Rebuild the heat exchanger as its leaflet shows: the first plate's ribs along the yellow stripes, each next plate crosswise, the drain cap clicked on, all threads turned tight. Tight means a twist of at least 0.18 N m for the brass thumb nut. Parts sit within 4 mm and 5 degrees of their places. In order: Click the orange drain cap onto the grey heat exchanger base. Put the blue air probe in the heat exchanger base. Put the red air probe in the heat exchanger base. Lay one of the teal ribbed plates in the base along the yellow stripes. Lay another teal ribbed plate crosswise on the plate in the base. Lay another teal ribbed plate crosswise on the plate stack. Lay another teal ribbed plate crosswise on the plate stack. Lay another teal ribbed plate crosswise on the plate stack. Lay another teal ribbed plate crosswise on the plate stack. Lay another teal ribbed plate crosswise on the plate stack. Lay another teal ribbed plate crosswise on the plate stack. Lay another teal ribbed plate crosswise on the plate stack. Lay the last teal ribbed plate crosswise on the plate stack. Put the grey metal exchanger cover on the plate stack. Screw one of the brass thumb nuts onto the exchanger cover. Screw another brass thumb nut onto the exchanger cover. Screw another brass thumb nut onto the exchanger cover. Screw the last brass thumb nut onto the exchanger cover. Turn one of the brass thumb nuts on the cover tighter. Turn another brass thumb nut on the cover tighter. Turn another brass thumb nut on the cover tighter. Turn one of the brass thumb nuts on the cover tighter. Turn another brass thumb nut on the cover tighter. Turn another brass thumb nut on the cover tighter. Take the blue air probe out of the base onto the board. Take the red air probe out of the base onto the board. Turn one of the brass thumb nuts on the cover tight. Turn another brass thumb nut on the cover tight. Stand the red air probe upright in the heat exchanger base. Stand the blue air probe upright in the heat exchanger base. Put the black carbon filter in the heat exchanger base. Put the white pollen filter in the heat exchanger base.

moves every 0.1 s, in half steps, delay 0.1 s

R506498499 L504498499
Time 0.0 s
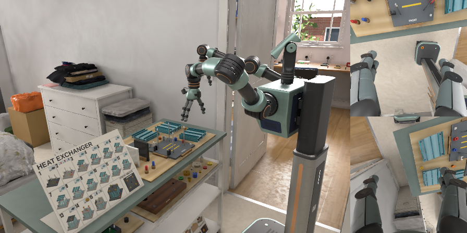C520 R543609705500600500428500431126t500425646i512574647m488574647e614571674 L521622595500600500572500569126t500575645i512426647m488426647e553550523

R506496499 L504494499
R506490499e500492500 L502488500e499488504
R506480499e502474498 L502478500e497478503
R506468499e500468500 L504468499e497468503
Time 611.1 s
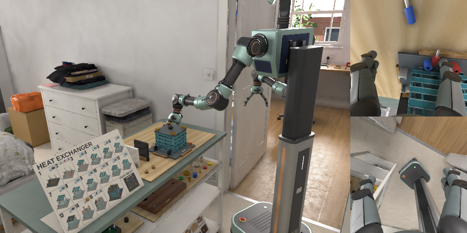C520 R646659748500600499599500487126t500420643i512578644m488579644e685619682 L488678661476596487580512441126t500575646i512426646m488426647e554607609

hold
L504498501
hold
L502498500
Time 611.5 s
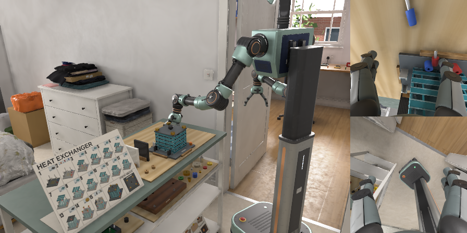C520 R646659748500600499599500487126t500420643i512578644m488579644e685619682 L488678662476596487580512441126t500575646i512426646m488426647e554607610

hold
hold
hold
L503496495
L504496491
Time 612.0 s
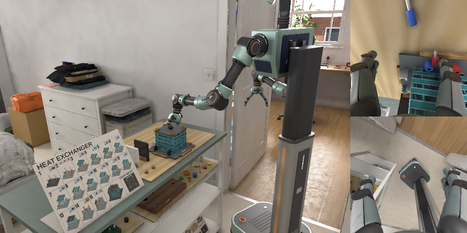C520 R646659748500600499599500487126t500420643i512578644m488579644e685619682 L488678662477596487580512441126t500575646i512426646m488426647e554607611

L505496487
L501496486
L497496485
L493498486
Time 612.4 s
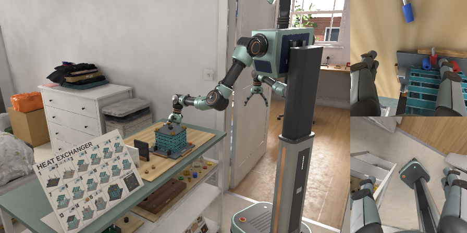C520 R646659748500600499599500487126t500420643i512578644m488579644e685619682 L488678660476596487580512441126t500575646i512426647m488426647e553607608

L488498489
L485498493
L486498497
L489498502
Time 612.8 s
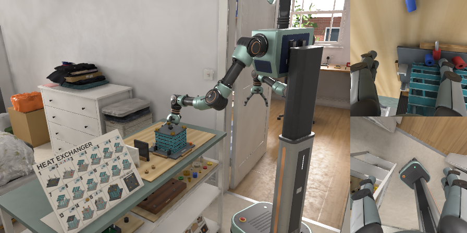C520 R646659748500600499599500487126t500420643i512578644m488579644e685619682 L485678657476596487580512441126t500575646i512426647m488426647e552606607

L493496505
L497496505
L501496504
L503498505
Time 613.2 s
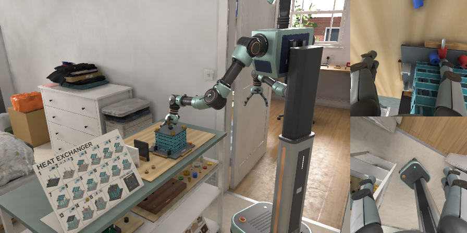C520 R646659748500600499599500487126t500420643i512578644m488579644e685619682 L483678658477596487580512441126t500575646i512426647m488426647e551605609

L505498505
L505496505
hold
L503498505
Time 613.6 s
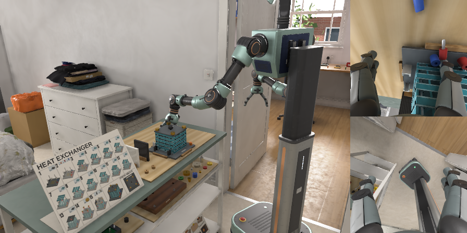C520 R646659748500600499599500487126t500420643i512578644m488579644e685619682 L483678659477596487580512441126t500575646i512426647m488426647e551606610

L503498505
L503498505
L503498503
L504498501t500499500
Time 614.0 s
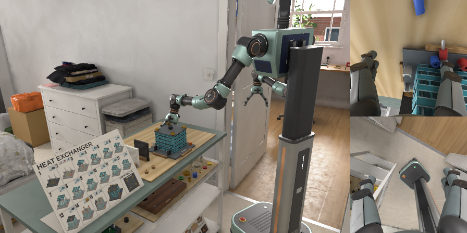C520 R646659748500600499599500487126t500420643i512578644m488579644e685619682 L484678660476596487580512441126t500576645i512426646m488426647e551606611

L504496501
hold
hold
hold
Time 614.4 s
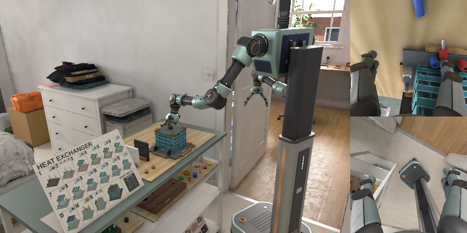C520 R646659748500600499599500487126t500420643i512578644m488579644e685619682 L484678661476596487580512441126t500575645i512426646m488426647e551606611

L503498497
L501496494502498502500
L501490494
L503484495500500500500
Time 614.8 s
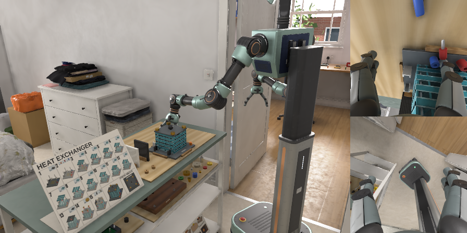C520 R646659748500600499599500487126t500420643i512578644m488579644e685619682 L484678660476596487580512441126t500575645i512426646m488426647e551606610

L505478497
L505474497
L502480498
L502492498
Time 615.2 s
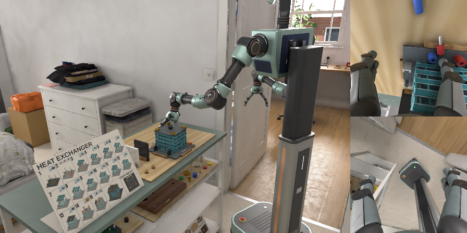C520 R646659748500600499599500487126t500420643i512578644m488579644e685619682 L484674660476596487580512441126t500575645i512426647m488426647e551605608

hold
hold
L502490498t500491500i500509500m500508500
L504482499t500488500i500512500m500512500
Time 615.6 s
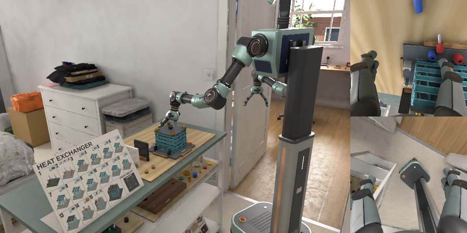C520 R646659748500600499599500487126t500420643i512578644m488579644e685619682 L484673659476596487580512441126t500575645i512426647m488426647e550605608

L506480499t500489500i500511500
L508480500500502498500t500492499i500511499m500510499
L511482498499502496500t500493500i500511500m500510500
L513486497499502496500t500494500i500511500m500511500
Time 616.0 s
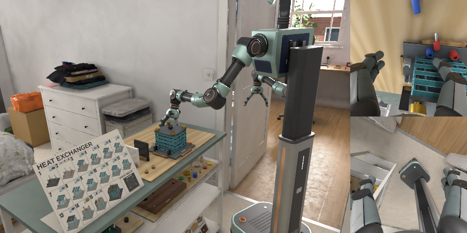C520 R646659748500600499599500487126t500420643i512578644m488579644e685619682 L485669659477597488580511441102t500561646i512442647m488441647e549604606

L515490495501502496500t500494500i500512500m500511500
L517492496501502496500t500493500i500512500m500511500
L519494496t500493500i500512500m500511500
L519498496499500496500t500492500i500512500m500512500
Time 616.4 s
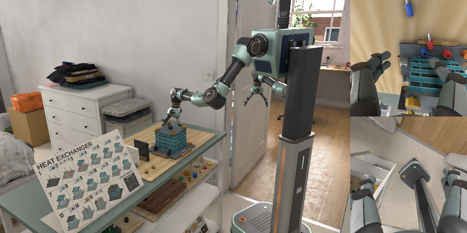C520 R646659748500600499599500487126t500420643i512578644m488579644e685619682 L488668659480597488579509440080t500553646i512456647m488454647e549603604

L519498496499502494500t500492500i500512500m500512500
L519498496t500491500i500512500m500512500
L520500494501502496500t500491500i500512500m500512500
L520500494501502496500t500490500i500512500m500513500
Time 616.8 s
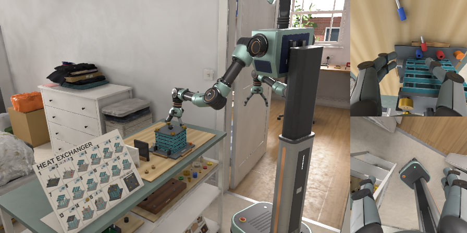C520 R646659748500600499599500487126t500420643i512578644m488579644e685619682 L492668658483598488579506439057t500543646i512470647m488468647e550603602

L519498496501502496500t500488500i500505500m500507500
L519500496499502496500t500488500i500505500m500506500
L519502496499502496500t500488500m500504500
L519502498501502496500t500498499m500503499
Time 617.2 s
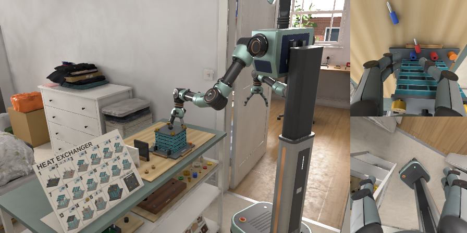C520 R646659748500600499599500487126t500420643i512578644m488579644e685619682 L496669657486598488578504438034t500529646i512479647m488478647e550603600

L519504496501502496500t500491498i500508498m500509498
L517506496501502496500t500497500i500501500m500501500
L515508495501502496500t500492498i500505498m500505498
L513510497501502496500t500499501i500497501m500497501
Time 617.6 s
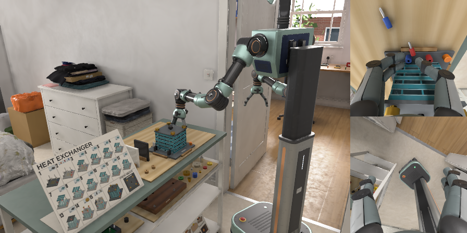C520 R646659748500600499599500487126t500420643i512578644m488579644e685619682 L499670656489599489577502436022t500522645i512483646m488483646e551603599

L511514498t500499501
L506514499
L504506499
L502500500500500500500
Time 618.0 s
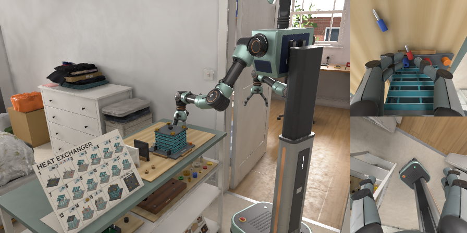C520 R646659748500600499599500487126t500420643i512578644m488579644e685619682 L501673656490599489577500436022t500521646i512481647m488481647e553604599

hold
hold
L504508499
L505516497
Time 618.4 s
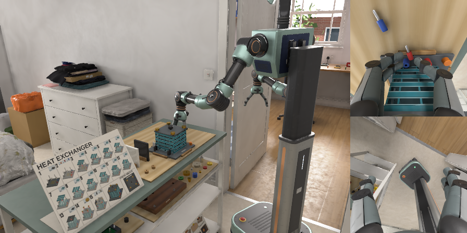C520 R646659748500600499599500487126t500420643i512578644m488579644e685619682 L501674656490599489577500436023t500521646i512481647m488481647e553604599

L502520498
L502520498
L502520498
L502518498500500500500
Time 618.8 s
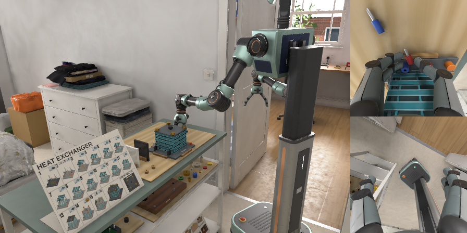C520 R646659748500600499599500487126t500420643i512578644m488579644e685619682 L501679656490599489577500436023t500521646i512481647m488481647e554606601

L502510498
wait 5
L502500500
hold
hold
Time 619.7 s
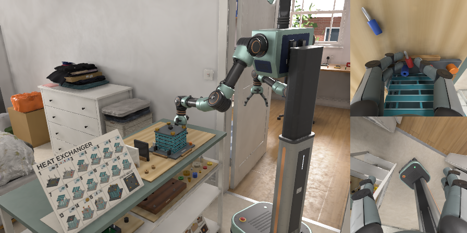C520 R646659748500600499599500487126t500420643i512578644m488579644e685619682 L501681656491599489577500436023t500521646i512481647m488481647e555606602

hold
Lt500495500i500505500m500505500
hold
Lt500494500i500506500m500506500
L500500498t500494500i500506500m500506500
Lt500494500i500506500m500506500
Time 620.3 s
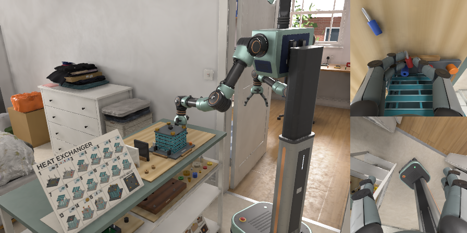C520 R646659748500600499599500487126t500420643i512578644m488579644e685619682 L501681656491599489577500436014t500517646i512485647m488485647e555606602

Lt500494500i500506500m500506500
Lt500497499i500502499m500502499
Lt500494497i500504498m500504498
Lm500505497
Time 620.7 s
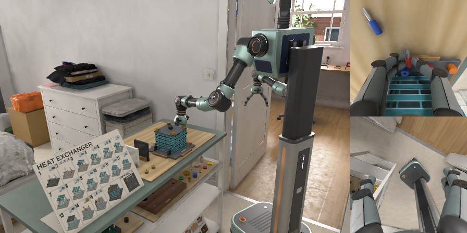C520 R646659748500600499599500487126t500420643i512578644m488579644e685619682 L501681656491599489577500436008t500514647i512489648m488488648e555606602

Lt500492497i500505498m500506498
L502494500
L503484503
L505476505
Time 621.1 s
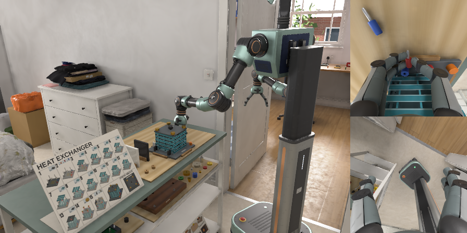C520 R646659748500600499599500487126t500420643i512578644m488579644e685619682 L501680656491599489577500436007t500513646i512489647m488488647e555606602

L509474506
L509480504
L506490501
hold
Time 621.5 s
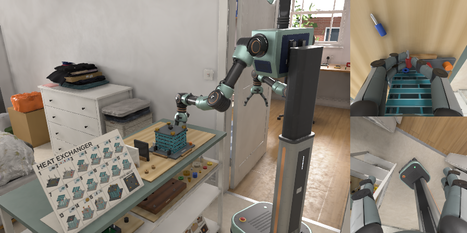C520 R646659748500600499599500487126t500420643i512578644m488579644e685619682 L502676657490599489577500436007t500513646i512489647m488488647e555606601

hold
L520490511505496497500
L542486522509494496500
L556498527511490494500
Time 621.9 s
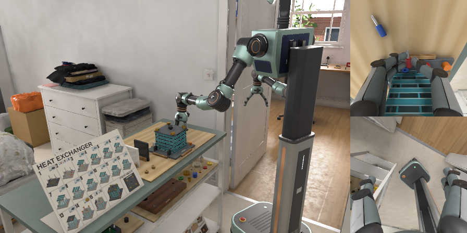C520 R646659748500600499599500487126t500420643i512578644m488579644e685619682 L503675658492599490577500437007t500513646i512489647m488488647e555606601

L559516529514488493500m500507497
L548532523512490492500
L533540516510492494500
L517530508
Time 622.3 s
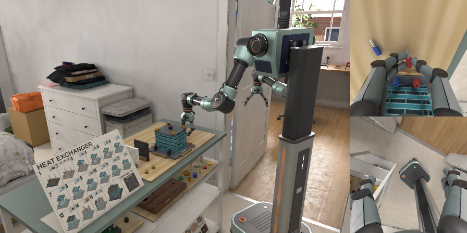C520 R646659748500600499599500487126t500420643i512578644m488579644e685619682 L514678664497600498582502443007t500513646i512489647m488488647e560609600

L506512501
L502504498
L502504498
hold
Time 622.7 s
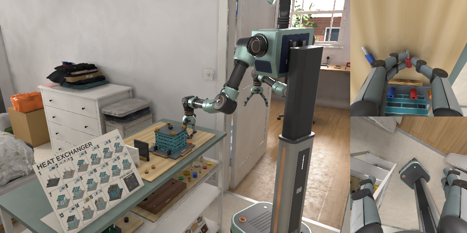C520 R646659748500600499599500487126t500420643i512578644m488579644e685619682 L516683665498600500583502444007t500513646i512489647m488488647e563610601

hold
hold
Lt500497499i500502499m500503499
Lt500499500i500500501m500501500
Lt500502500i500498500m500499500
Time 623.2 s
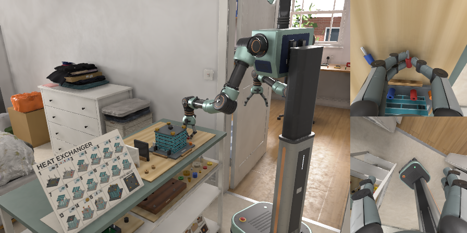C520 R646659748500600499599500487126t500420643i512578644m488579644e685619682 L517684665498600500583502444007t500513646i512489647m488488647e563610601

Lt500503500i500497500m500497500
Lt500504499i500496499m500496499
Lt500507500i500492500m500492500
Lt500509500i500489500m500490500
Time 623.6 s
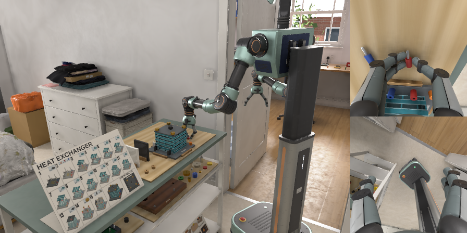C520 R646659748500600499599500487126t500420643i512578644m488579644e685619682 L517684665498600501583502444013t500516646i512486647m488486647e563610601

Lt500507500m500492500
Lt500505500
hold
hold
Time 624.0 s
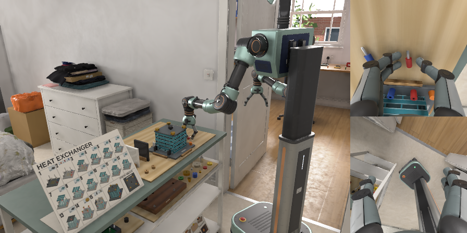C520 R646659748500600499599500487126t500420643i512578644m488579644e685619682 L517684665498600501583502444031t500525646i512476647m488477647e563610601

Lt500500499
Lt500499500
hold
L502488498
L502472498
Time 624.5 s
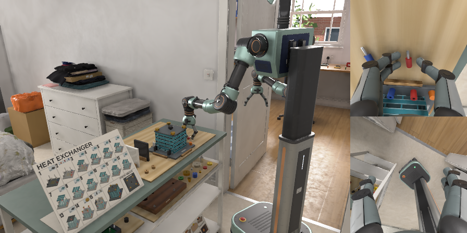C520 R646659748500600499599500487126t500420643i512578644m488579644e685619682 L517683665498600501583502444032t500525646i512476647m488476647e563610601

L500460498
L502458498
L502468498
L502486500
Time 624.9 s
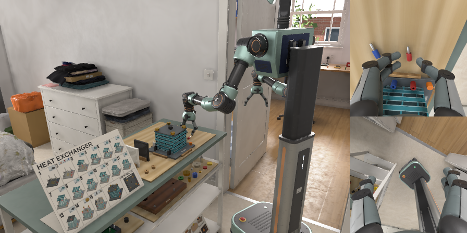C520 R646659748500600499599500487126t500420643i512578644m488579644e685619682 L516676665498600501583502444032t500525646i512476647m488476647e560608599

hold
hold
L502498498
L509482506
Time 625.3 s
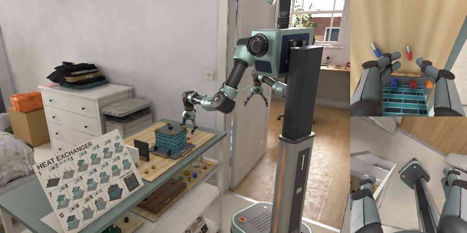C520 R646659748500600499599500487126t500420643i512578644m488579644e685619682 L516675666498600501583502444032t500525646i512476647m488476647e560608598

L521456517
L540442540500500498500
L565444566
L580448581
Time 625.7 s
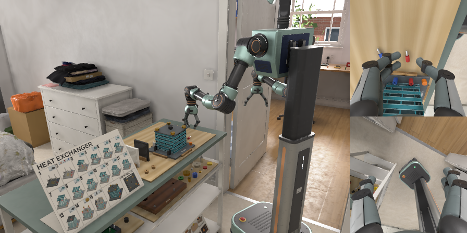C520 R646659748500600500599500487126t500420643i512578644m488579644e685619682 L522666672499600501583501444032t500525646i512476647m488476647e561609600

L585450586
L580452581498500498500
L570458571
L549470548
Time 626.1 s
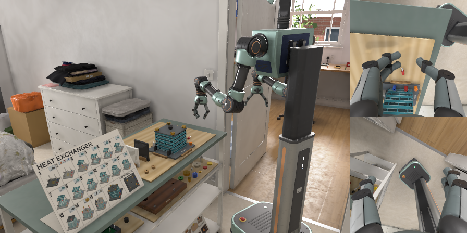C520 R646659749500600499599500487126t500420643i512578644m488579644e685619682 L540656690500600500583500444032t500525646i512476647m488476647e577617620

L522486519
hold
L499500496
hold
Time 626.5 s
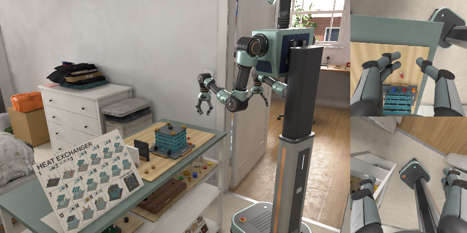C520 R646659748500600499599500487126t500420643i512578644m488579644e685619682 L544653694500600500583500444032t500525646i512476647m488476647e584618630

hold
hold
B497503498
L502498498 B491508496
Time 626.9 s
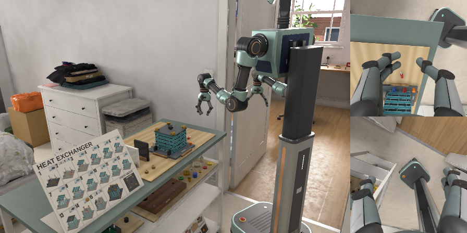C520 R646659748500600499599500487126t500420643i512578644m488579644e685619682 L544654694500600500583500444032t500525646i512476647m488476647e584618629

B484514493
B478520489
B472526486
B467531484
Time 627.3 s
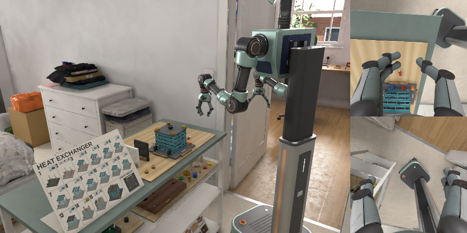C520 R648659739500600499599500485126t500420643i512578644m488579644e685619673 L544653687500600500582500442032t500525646i512476647m488476647e583619623

B461536481
B459538479
B455542478
B453545476
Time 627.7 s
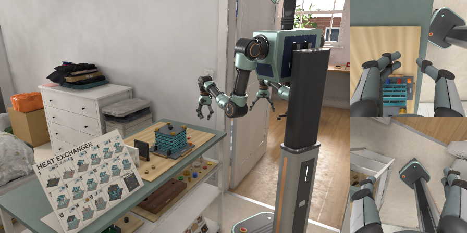C520 R649659716500600499598500479126t500420643i512578644m488579644e683619650 L543653671500600500578500437032t500525646i512476647m488476647e578618605

B450547475
B449548475
B449548475
B451547475
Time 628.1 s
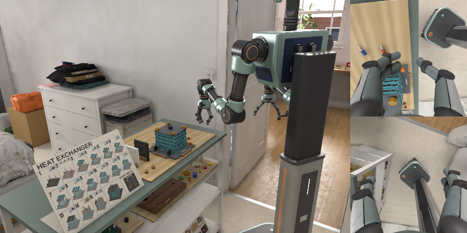C520 R649659687500600499596500472126t500420643i512578644m488579644e678619619 L539653649500600500573500432032t500525646i512476647m488476647e570618582

B451547475
B454544477
B456541478
B460537480
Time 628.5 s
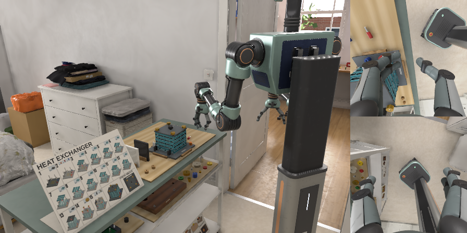C520 R646659658500600499594500465126t500420643i512578644m488579644e670619589 L534654629500600500568500427032t500525646i512476647m488476647e560618560

B465533482
B468530484
B474524487
B479519490
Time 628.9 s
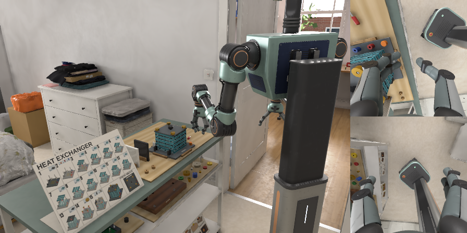C520 R643659638500600500592500460126t500420643i512578644m488579644e663619566 L530653615500600500564500423032t500525646i512476647m488476647e551618544

B486513493
B492507496
hold
hold
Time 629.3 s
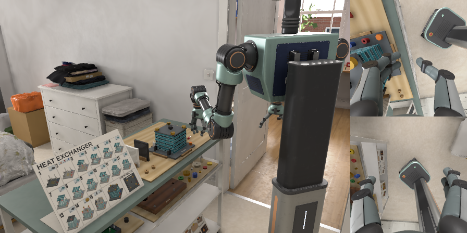C520 R642659631500600500591500458126t500420643i512578644m488579644e660619557 L528653610500600500562500422032t500525646i512476647m488476647e547618537

hold
hold
hold
hold
